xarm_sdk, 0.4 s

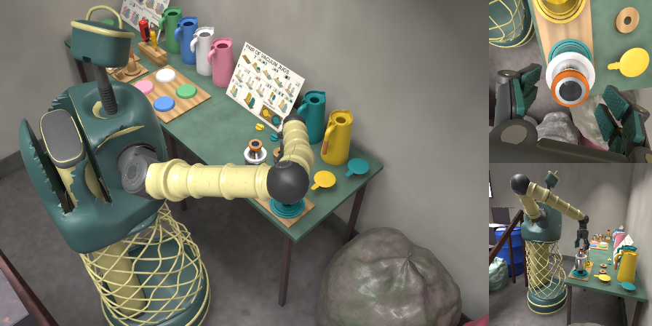R 626 -241 253, 0 0 -100, 98 -18 0, 87. Base. Camera -87 -1253 1665, 30 59 -75, 89 -46 -1
arm.set_servo_cartesian([625.8, -241.3, 252.6, 180.0, -0.1, 79.6])
arm.set_gripper_position(663)
base.move(0.0, 0.0, 0.0)

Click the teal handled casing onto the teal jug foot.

arm.set_servo_cartesian([627.4, -239.8, 260.9, 179.6, 0.1, 78.9])
arm.set_gripper_position(850)
